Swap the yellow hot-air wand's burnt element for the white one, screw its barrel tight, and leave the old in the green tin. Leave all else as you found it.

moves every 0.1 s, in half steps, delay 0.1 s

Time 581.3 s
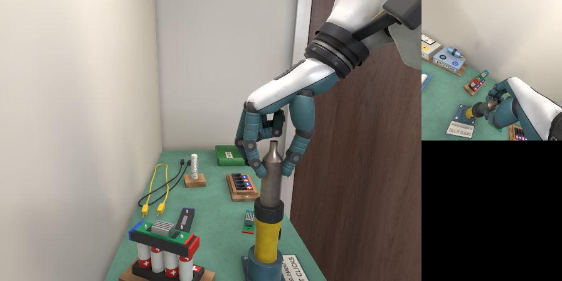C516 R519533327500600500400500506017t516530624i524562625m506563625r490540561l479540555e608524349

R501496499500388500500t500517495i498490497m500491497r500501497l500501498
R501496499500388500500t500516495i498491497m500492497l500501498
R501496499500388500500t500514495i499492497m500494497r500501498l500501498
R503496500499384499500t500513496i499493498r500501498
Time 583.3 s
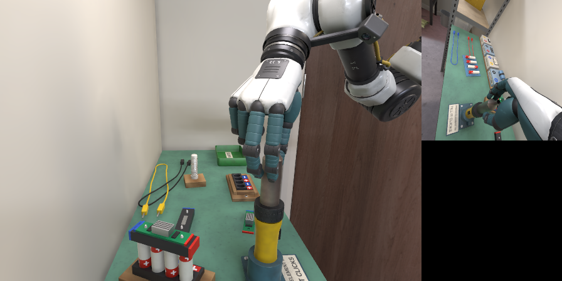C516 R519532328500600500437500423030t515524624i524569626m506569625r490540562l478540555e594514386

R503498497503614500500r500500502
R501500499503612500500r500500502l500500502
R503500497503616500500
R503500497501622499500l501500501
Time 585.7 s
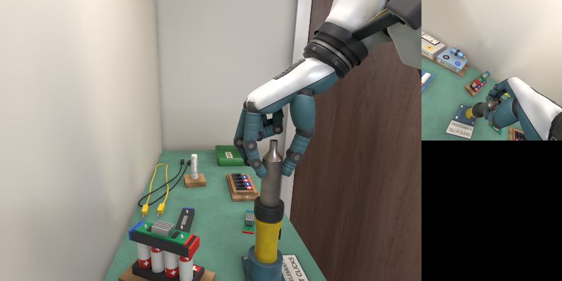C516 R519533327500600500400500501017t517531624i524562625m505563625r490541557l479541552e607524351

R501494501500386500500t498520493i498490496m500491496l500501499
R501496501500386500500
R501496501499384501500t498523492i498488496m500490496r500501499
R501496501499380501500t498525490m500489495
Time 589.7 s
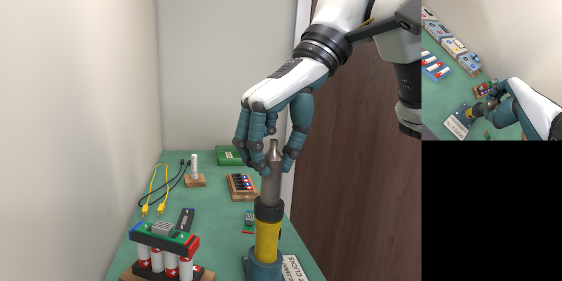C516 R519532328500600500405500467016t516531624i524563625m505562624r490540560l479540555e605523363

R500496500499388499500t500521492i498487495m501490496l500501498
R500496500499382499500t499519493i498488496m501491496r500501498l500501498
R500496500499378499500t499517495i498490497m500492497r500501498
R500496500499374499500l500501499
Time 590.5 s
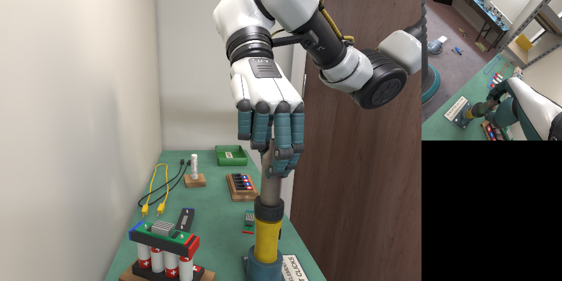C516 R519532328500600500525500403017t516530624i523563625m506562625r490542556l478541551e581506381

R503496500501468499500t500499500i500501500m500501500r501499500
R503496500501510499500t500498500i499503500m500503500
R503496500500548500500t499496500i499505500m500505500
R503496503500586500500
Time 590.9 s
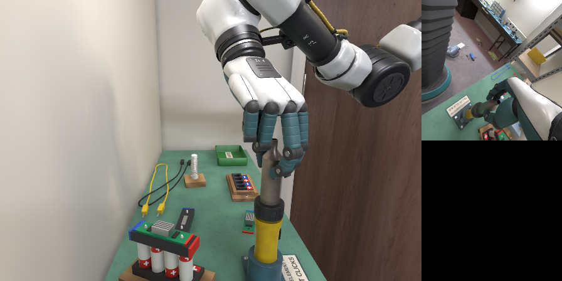C516 R519532327500600500537500407022t516528624i524565625m506564625r491541556l478541551e577504374

R503496503500608500500t500497500i500503500
R506498500500622500500m500502500r500500503l500500502
R504498496500626500500t500499500i500501500r500499504l500499503
R504496496499624501500r499499507
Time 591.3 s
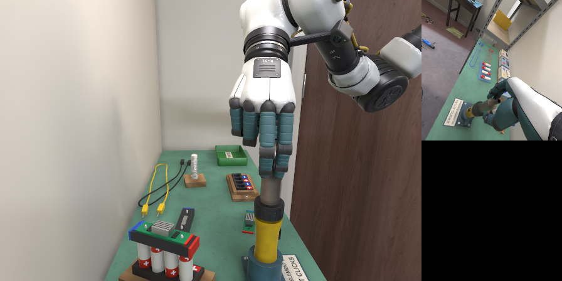C516 R519532328500600501469501405029t516525624i523568625m506568625r491541558l478541552e588509387

R502496496499620501500l501498505
R502498496500614500500r500500504
R503500497501612499500r500500502l500500503
R503498497503612500500r500500502l500500502
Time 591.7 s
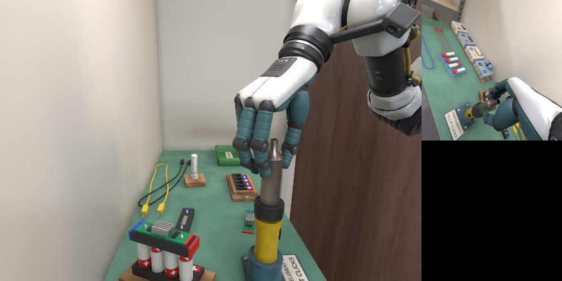C516 R519532328500600499412499452029t516524624i523569625m506569625r490540564l479539557e601520377

R503498497503616500500l500500502
R503498497503622497500
R503500497503628497500r500500501
R502498496503632497500t499501500i500498500m500498500
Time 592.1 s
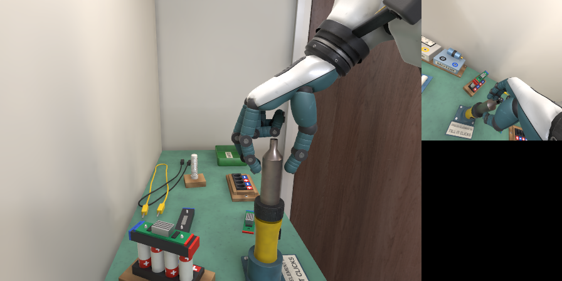C516 R519532328500600499403500526030t516524624i523569625m506569625r490540566l478539559e608524350

R503498494503616500500t499504500i500496500m500496500
R503496494503594500500i500496500
R503498497501562499500i500496500m500496500
R504496499501534499500t500503500i500496500m500496500
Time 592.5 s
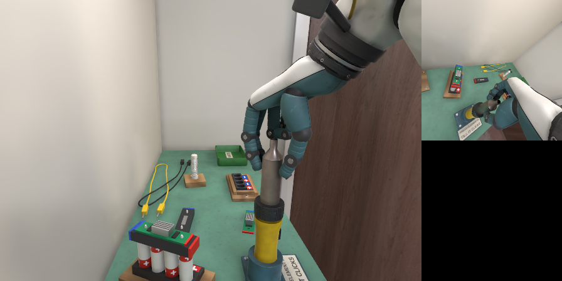C516 R519532327499600500443500582023t515527624i523565625m506566625r490540566l478539559e603518335

R504496499501514499500m500501500
Rt501508498i500496498m500496498r500500499
Rt502523492i498488496m500489495r500500497l500500498
Rt504532487i498484494m499484493l501500497
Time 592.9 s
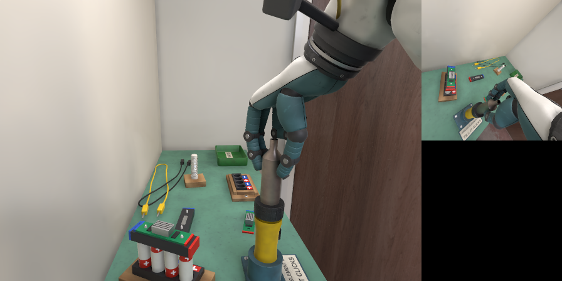C516 R519532327500600500452500588020t515529624i524564625m506564625r490540566l478539559e600516332

Rt503526490i498486495m499488495r500500497
Rt503526490i498485495m499487495r500500497l501501497
Rt502525490r500500497
R504494499r500500497l500500498
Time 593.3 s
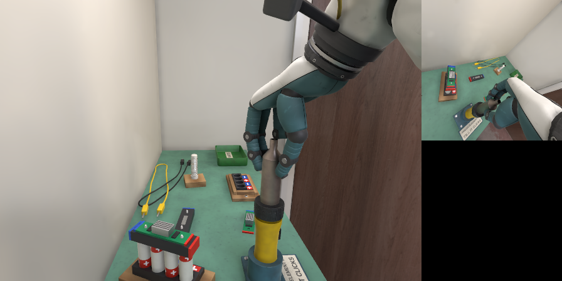C516 R519532327500600500452500587017t515531623i524563625m505563624r490540562l479540556e600516332

R506492497t502524491i497486495m500488495r500500497l500500498
Rt502522492m500489496l500500498
Rt502524491m500488495r500501497l500501498
hold
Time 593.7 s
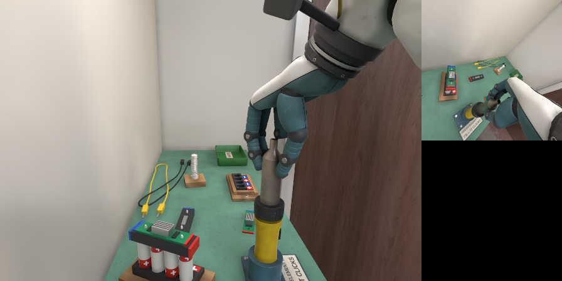C516 R519532327500600500451500587017t515531623i524564625m505563625r490540559l479540553e600516332

hold
R506492500500472500500t502523492r500501499l500501499
R506492500500440500500
R506492500497402500500t501521492m500489495r500501499l500501499
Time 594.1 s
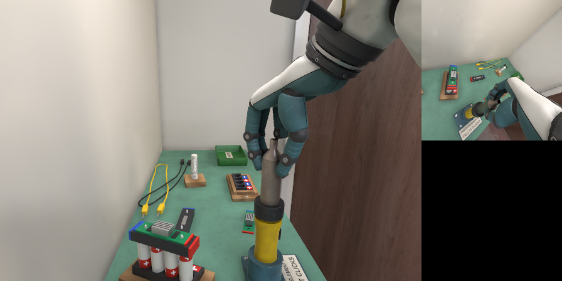C516 R519532327500600500443500582017t516531624i523564625m505563625r490541557l478541552e601516332

R506494500497382500500r499501499
R506492500499370501500t500520493i498486496r499502499
R504492499501370501500
R504492499501376501500
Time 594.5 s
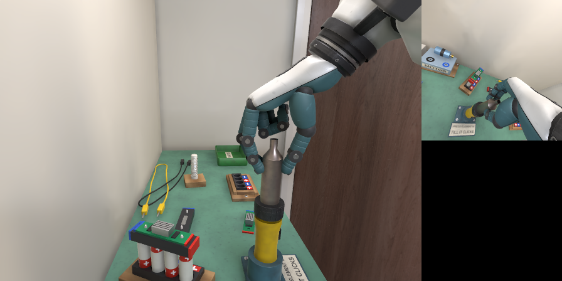C516 R520532327500600500403501523017t516531624i524564626m505563625r490543556l478542551e608523344

R504492499499382501500
R504492499499384501500t500519493i498487495m501490496
R504492499497386500500t500518494i498488496
R504492499499384499500m500491496
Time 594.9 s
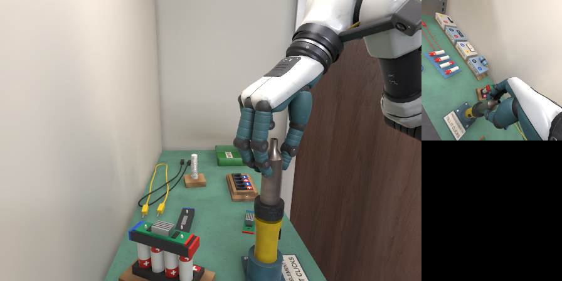C516 R519532327500600501413500450017t514531624i523563625m506563625r490543556l478542551e603522370

R504494499499380499500t501518494i499489496
R504494499500376500500
R504492499497372500500
R503492497497374500500t503521492i498488496m500489496
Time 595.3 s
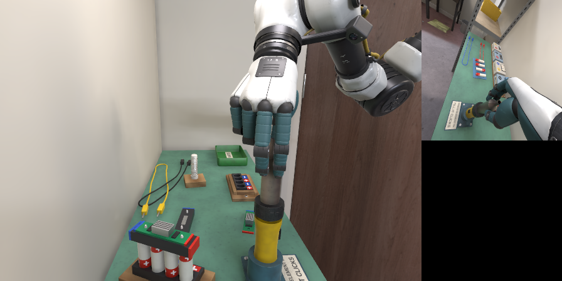C516 R519532328500600501472501404017t513530624i524562625m506563625r490543556l478542551e591511387

R503492497497390500500
R503492497499414499500t503518494i498491497m500491497
R504492499500444500500t500508498i499497499m500497499
Rt499500500i500501500m500502500
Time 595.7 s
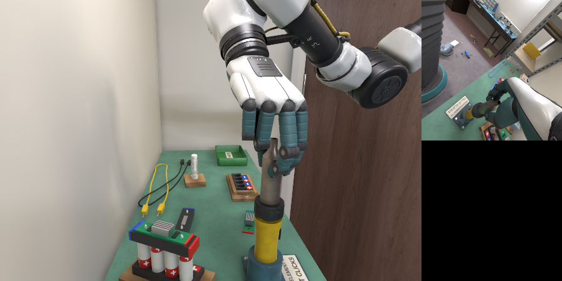C516 R519532327500600500537500407018t514530624i524562625m506562625r490543556l478542551e579505377

R504492499500514500500t499498500i500503500m500504500
R504494499500552500500t499496500i500505500m500506500
R504496502500588500500m500504500
R504498502500612500500
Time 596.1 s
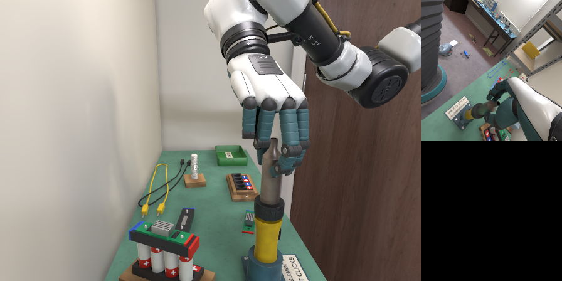C516 R519531327500600500524500403026t513526624i524566625m506567625r490543556l478542551e579505377

R503498500500622500500t501499500i500502500r500499502l500499501
R503498497499622501500m500501500r500498506l501498505
R504496496499618501500t502500500r500499504l500499503
R504496496500616503500r501497504l501498505
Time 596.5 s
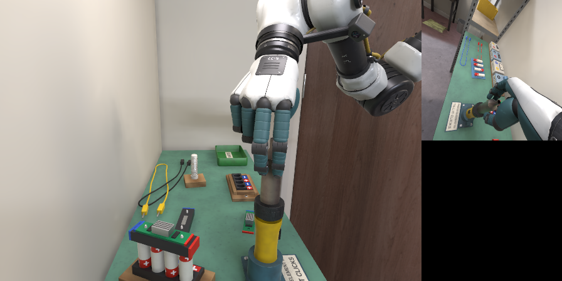C516 R520531328500600500450500413029t514525624i524569625m506569625r490541559l478540554e591511388

R502498496501614501500i500501500r500498504l501499504
R503498497503612500500l501499504
R501500499501614499500r500500502
R501498499501618499500r500500502
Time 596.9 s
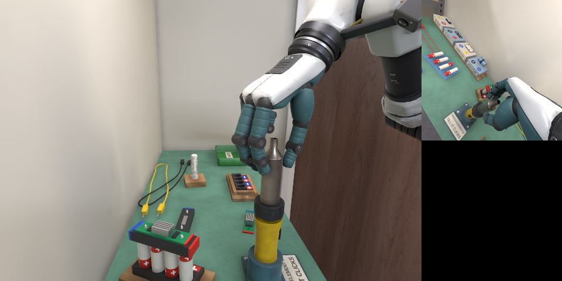C516 R520531327500600499405499468030t515525624i524569625m506569625r490539564l479539558e603522370

R503500497501622499500r500501502l500500501
R504498496503628497500
R504498496503632497500t500502500i500499500m501498500
R502496496504616499500t500504500i500496500m501496500
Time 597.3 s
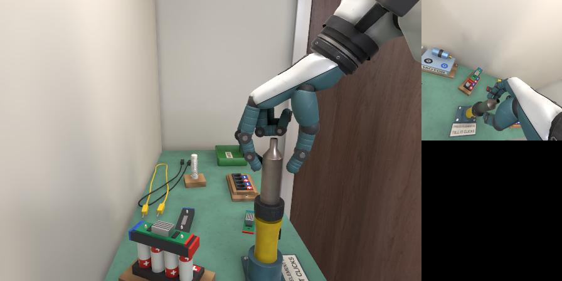C516 R520531327500600498411501545030t515525624i524570625m506569625r490540566l479539560e608523344

R502496496503594500500t500504500m500496500
R503496497503562500500t500504500i500496500m500495500
R504496499501534499500t500504500i500501500m499500500
R504496499501494499500t500501500i499500500m500499500
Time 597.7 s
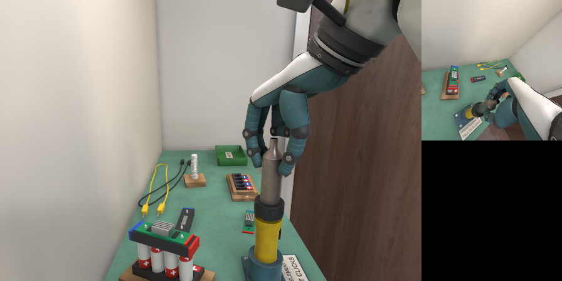C516 R519531327499600500448500586022t515529624i524566625m506566626r490540566l479539560e601517333

R504496499500454500500t501513496i499493498m500493497r500500498l500500499
R504498499500416500500t503526490i498486496m500486494r500500497l501500497
R503498500500388500500t504534484i498481493m499482491
R501496499500374500500i497481493m499483492r500500497
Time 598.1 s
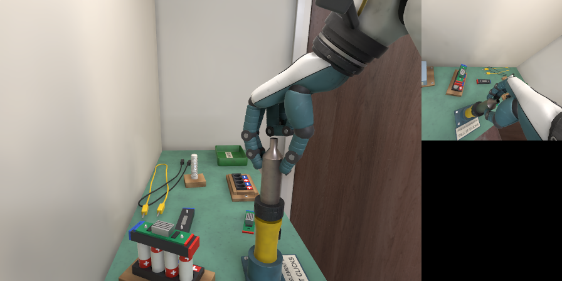C516 R520531327500600500424500565018t516533623i524566625m506564625r490540564l479539558e604519335

R501496499499372501500t504534483i497479492m499481491r500500497l501500497
R501496499499376501500t504535483
R501496499500380500500t504534483r500500497
R502496496500386500500t503530486i498482494m501485493r500501497l500500498
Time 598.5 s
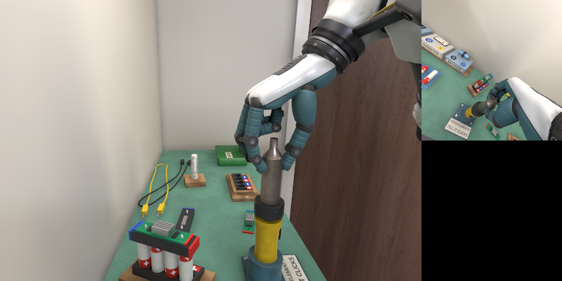C516 R520531328500600500401500489016t516533623i524565625m504563624r490540561l479539555e607524355

R502496496500388500500l500500498
R503496494499388499500t502525490i497485496m501487495r500501497l500500498
R503496494499384499500t501523491i497487496m500488495l500501498
R504496493499380499500t501521492i497488496m500489495r500501498
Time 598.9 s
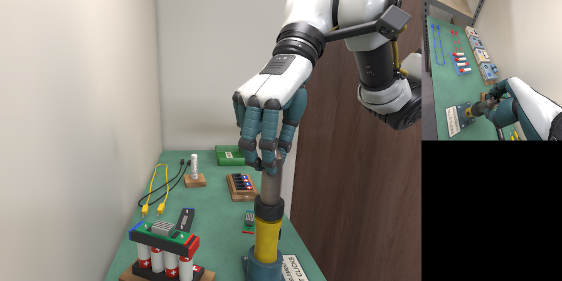C516 R519531328499600501434500425017t515533623i524565625m505564625r490541557l479539552e598517381

R504496496499376499500t501520492i498488496m500489495
R504496496499372499500r499502499l500501499
R504496496497386497500t502521492m501490496
R506496494499406499500t502523491m500489495
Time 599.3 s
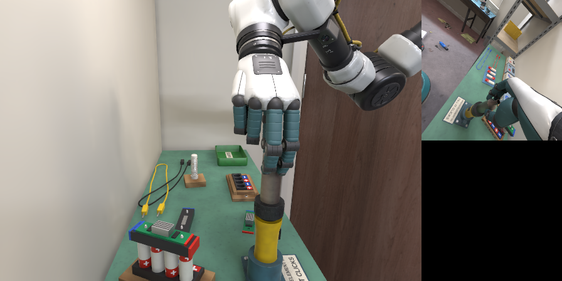C516 R519531328499600501507501400017t515531623i524564625m505563625r490542556l478541551e585507385

R507496496499436499500t501512496i499494498m500495498
R507496496500462500500t500501500i500501500m499500500r501499500l500499501
R507496496500500500500t500498500i500503500m500503500
R506496497501540499500t500497500i500505500m500505500
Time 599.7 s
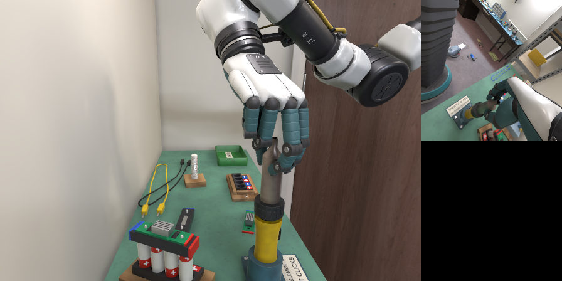C516 R519531327500600500544500410020t515529624i524565625m505563625r490542556l478541551e577504374

R506498500501580499500
R504498502500608500500i500501500
R506498500500620500500
R504498499499622501500t500498500r499500503l501500502
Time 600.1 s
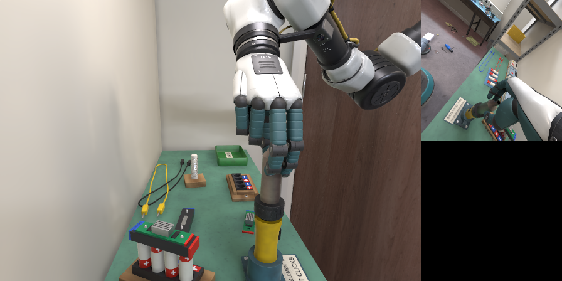C516 R519531328500600501493501400026t514527624i524568625m505568625r491542556l478540552e584507384

R504498496499620501500i500501500m501501500r499499503l501499503
R503498494500618503500i500501501m501501501r500499507
R502496496501614501500t501499501r500499505l500499505
R503498497501614499500
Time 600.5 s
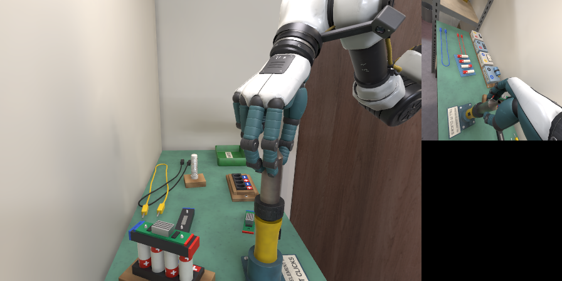C516 R520531327500600499426499433029t514525624i524569625m506569625r490540561l479539554e597516384

R503498497501614499500r500500502
R503500497501616499500r500500502l501500502
R503498497503620500500r500500502
R503498497504626499500r500500502
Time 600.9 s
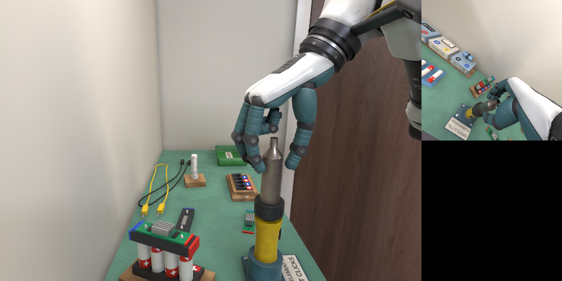C516 R520531327500600498400500500029t515525625i524569626m506569626r490540564l479539559e606524358

R503498497504630499500l500500501
R502498496501620499500t500506500i500494500m500494500
R502498496503600500500
R503496497501572499500t500506500i500494500m500494500
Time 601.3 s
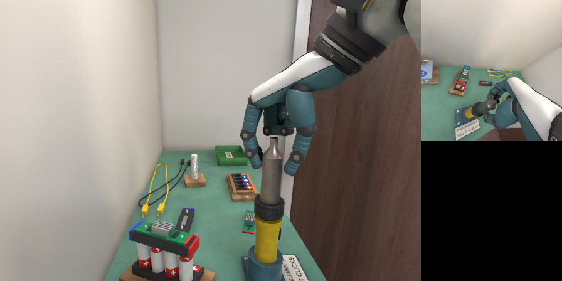C516 R520531327500600499430500571024t515527625i524567626m506566626r490540566l479539560e605520337

R504496499501542499500t500503499i499498499m500499499
R506496497500520500500t501512496i499494498m500495497r500500498l500501498
Rt502521492i498490496m500491495r500500497l501500497
Rt502515495i498491497m500493497
